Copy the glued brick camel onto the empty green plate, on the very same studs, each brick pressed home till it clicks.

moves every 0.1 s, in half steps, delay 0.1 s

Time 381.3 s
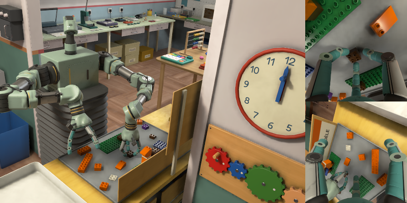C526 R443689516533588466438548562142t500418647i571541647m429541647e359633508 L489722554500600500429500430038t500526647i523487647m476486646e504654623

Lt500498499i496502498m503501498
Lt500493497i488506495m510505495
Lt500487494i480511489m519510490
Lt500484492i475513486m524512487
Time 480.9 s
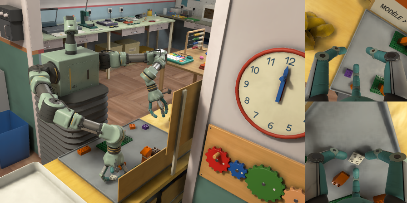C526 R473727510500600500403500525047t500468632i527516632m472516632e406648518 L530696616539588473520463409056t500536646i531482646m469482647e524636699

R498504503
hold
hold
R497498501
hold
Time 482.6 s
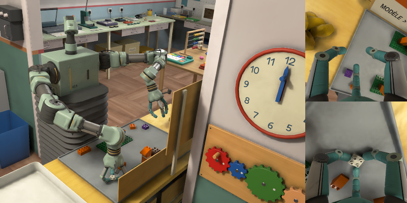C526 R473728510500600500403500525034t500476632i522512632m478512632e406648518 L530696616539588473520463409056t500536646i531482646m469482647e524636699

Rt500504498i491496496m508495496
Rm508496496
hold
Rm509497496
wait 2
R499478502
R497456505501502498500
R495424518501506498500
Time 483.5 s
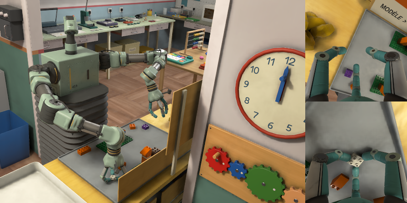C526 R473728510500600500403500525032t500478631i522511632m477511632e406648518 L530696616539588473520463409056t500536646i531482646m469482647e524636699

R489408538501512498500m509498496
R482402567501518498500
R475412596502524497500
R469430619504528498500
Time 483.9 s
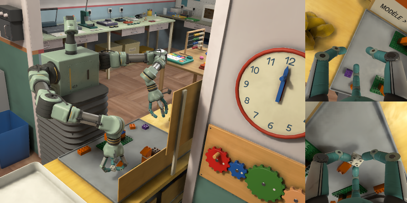C526 R471713517501600500405501532031t500478631i522511632m478511632e401637516 L530696616539588473520463409056t500536646i531482646m469482647e524636700

R468448632504530498500m509499496e489472498
R466462638504530498500e499480502
R467468641504532498500
R466472643504530498500
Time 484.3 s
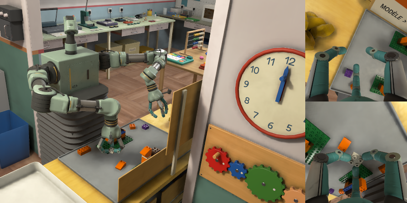C526 R466704538503600501412502548031t500478631i522511633m478511632e399633515 L530696616539588473520464409056t500536646i531482646m469482647e524636699

R467472641504530498500
R468476632504524498500
R471482617504520498500i491498495
R475492592503514499500
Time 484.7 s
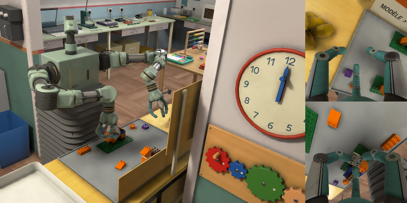C526 R461700561505600502421503561031t500478631i522511633m478511632e404632518 L530696616539588473520463409056t500536646i531482646m469482647e524636699

R481502564503510499500
R490510537502504501500
R495514516501502503500
R498514503
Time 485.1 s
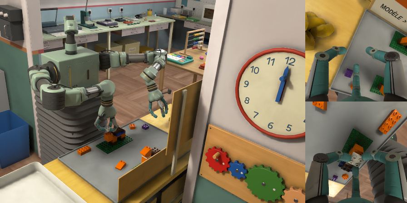C526 R459701572505600503424502565031t500478631i522511632m478511632e409634520 L530696616539588473520463409056t500536646i531482646m469482647e524636699

R497512501498500503500t500501500m510499496
hold
R497502501
hold
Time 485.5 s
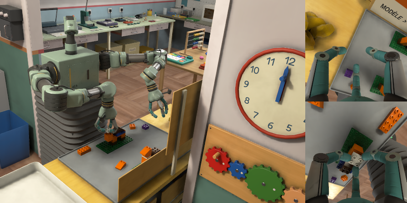C526 R459703572503600502424501565031t500478632i522511632m478511632e410635520 L530696616539588473520463409056t500536646i531482646m469482647e524636699

hold
R497500501494502494500
R498502503491504489500i490499495
R498504503489504491500
R499508502493502496500
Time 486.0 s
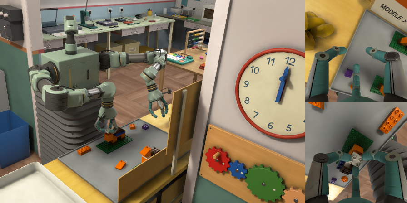C526 R459703572507600498425506566031t500478632i522511632m478511632e410634521 L530696616539588473520463409056t500536646i531482646m469482647e524636699

R497510501494500501500
R497512501
R497512501498500503500
R498512499498500503500
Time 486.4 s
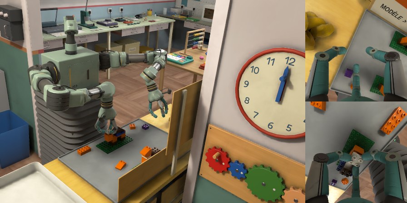C526 R459705573507600495425508566031t500478632i522511632m478511632e412635521 L530696616539588473520463409056t500536646i531482646m469482647e524636699

R498514499
R497514501m510500495
R496512499
hold
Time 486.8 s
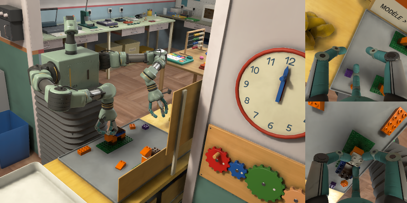C526 R459707573506600494425508566031t500479631i522511632m478512632e413636522 L530696616539588473520463409056t500536646i531482646m469482647e524636699

hold
R496504499t500500501i492499497m507499497 L476502503502500504500t500504500i504498500m497497500
R496500499t500500501i497500499m503500499 L451506506504500508500t500505500m496497500
R496498499t500499500i501500500m499500500 L411518511512500518500
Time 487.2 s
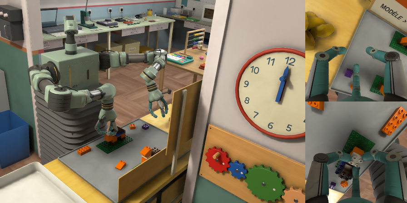C526 R459707572506600494425508566032t500479631i522511632m478512631e413636522 L530696616539588473520464409057t500537647i532482646m468482647e524636699

R496492499t500498500i502501500m498501500 L383526514520500528500
R496472499t500496500i503502500m497502500 L363538519527500539500
R493448496498500499500t500495500i504502500m496502500 L354548521531500544500
R485426471495500497500t500493501i504503501m497503501 L366564522529500543500
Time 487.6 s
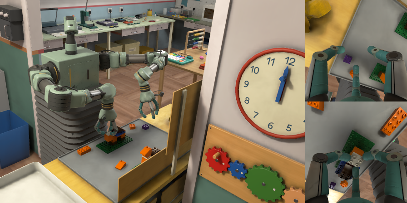C526 R459706572505600494425508566037t500476631i524513632m475513632e412634522 L510702619524596484525478406065t500541646i535480646m465480647e525637690

R471418438492500494500t500494501 L385574518527500539500
R455434398487502491500 L420574512519500529500
R442456373483500489500 L452564507512500518500
R434482356477500487500t500499500i500501500 L479540503506500509500
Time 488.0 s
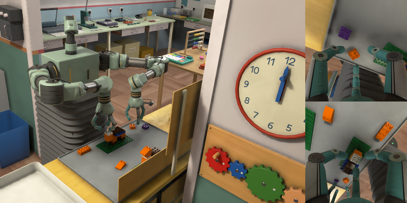C526 R455694561509599489426514566046t500469632i527515633m473515632e398624516 L491714622503600498528498404065t500541646i535480646m465480647e526646682

R432494352476500486500
R432500352474500485500
R434500353476500486500e360504477
R434500353476500486500e363510486 L499498502
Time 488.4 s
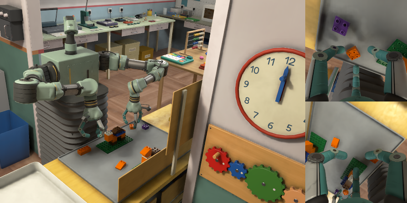C526 R445693539516596478427527563047t500468632i527516633m473515632e380624511 L490718622500600500528500404065t500541646i535480646m465480647e526648682

R434502353476502486500
R437504360479502488500
R442508373482500491500
R455514401487500494500
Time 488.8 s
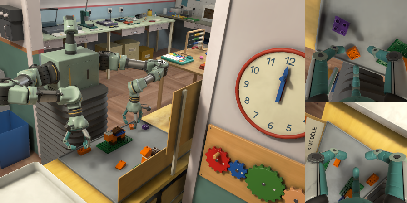C526 R435693514523591465430540559047t500468632i527516633m473515632e357626509 L490718622500600500528500404065t500541646i535480646m465480647e526648682

R469518431491500496500 L499498502
R484514463
hold
hold
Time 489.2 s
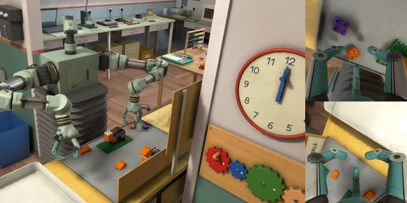C526 R429696500526588460431546557047t500468632i527516633m473515632e345631510 L490718622500600500528500404065t500541646i535480646m465480647e526648682

hold
hold
R498496503
hold
L501498503
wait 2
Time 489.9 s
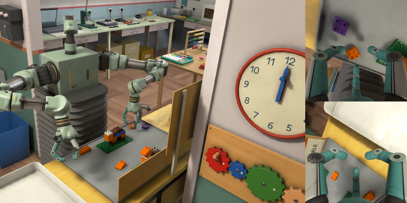C526 R428696499526588460431546557047t500468632i527516633m473515632e345631510 L490718622500600500528500404065t500541646i535480646m465480647e526648682

L498512503t500492500i493504500m507504500
L497524505t500488500i490506500m511506500
L497530505t500488500i490506500m511506500
L498522503t500488500i490506500m511506500
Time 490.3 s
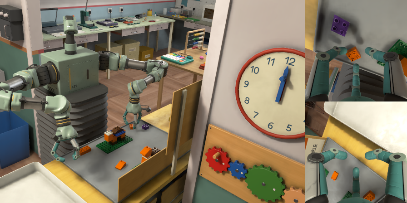C526 R428696499526588460431546557047t500468632i527516633m473515632e345631510 L490721623500600500528500404045t500530647i526485646m474485647e526650682

L498512503t500494500i495503500m505503500
Lt500494498i493504497m508505497
L499500502t500490495i486508493m515509492
Lt500485492i478512488m522513487
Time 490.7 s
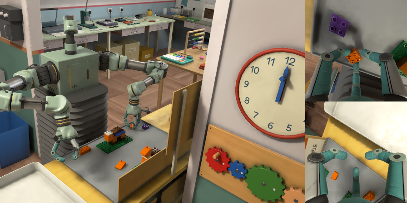C526 R428696499526588460431546557047t500468632i527516633m473515632e345631510 L489723623500600500528500404029t500520644i522490645m479490646e525651682

Lt500487494i477511489m523511488
Li478509489m522509489
Lt500490496
hold
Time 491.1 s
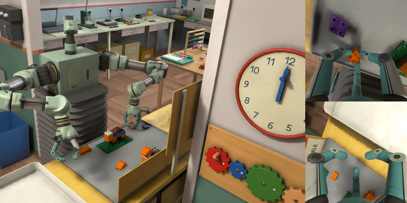C526 R428696499526588460431546557047t500468632i527516633m473515632e345631510 L489723623500600500528500404025t500517643i521492645m480492645e525651682

Li478508489
Lm522508489
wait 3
L499474502
L497448498500496500500
L490410486499488502500e502444482
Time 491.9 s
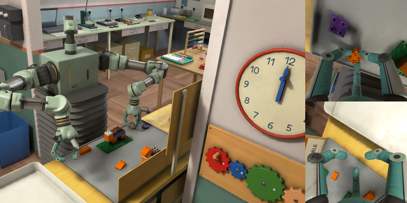C526 R428696499526588460431546557047t500468632i527516633m473515632e345631510 L489722623500600500528500404025t500517643i521491645m479492645e525651682

R499498502 L479390470501480503500
L461386439499472504500i477508489m523507489
L447398410499466504500
L432424385499460504500
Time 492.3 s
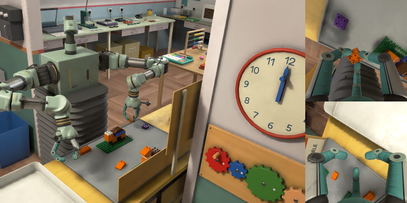C526 R428696499526588460431546557047t500468632i527516633m473515632e345631510 L486704616499600500539500408025t500517643i521491645m480492645e525639672

L425446371501458506500
L419462365500458507500
L417472364500458507500
L422478372499464504500
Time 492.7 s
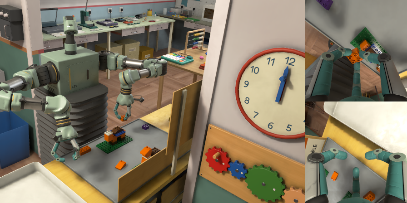C526 R428696499526588460431546557047t500468632i527516633m473515632e345631510 L473695595496600499560502420025t500517643i521491645m480491645e519638647

L430484382499470504500
L445492406499480502500
L460500433499486502500
L477508466
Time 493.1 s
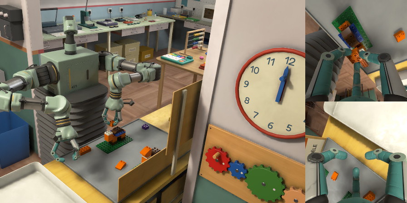C526 R428696499526588460431546557047t500468632i527516633m473515632e345631510 L462693575494600499572504431025t500517643i521491645m480491645e509638629

L490512486501496498500
L498514499t500491495i476507488m523507488
L499512502502500497500
hold
